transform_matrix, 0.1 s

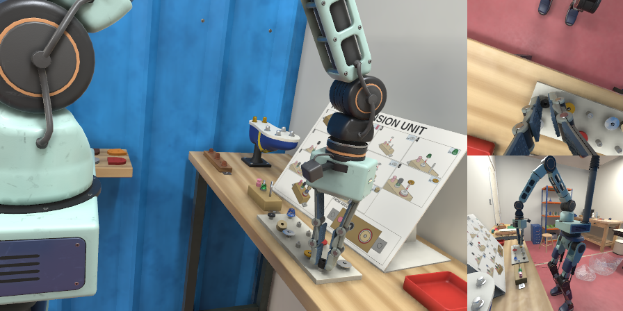R 482 50 43, 1 0 -100, -58 81 0, 15. Base. Camera 84 -463 372, 36 90 -27, 93 -33 12
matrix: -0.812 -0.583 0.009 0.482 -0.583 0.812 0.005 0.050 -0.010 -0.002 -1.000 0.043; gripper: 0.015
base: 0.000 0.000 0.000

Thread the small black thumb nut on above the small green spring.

matrix: -0.797 -0.604 0.009 0.482 -0.604 0.797 0.005 0.050 -0.010 -0.002 -1.000 0.051; gripper: 0.000
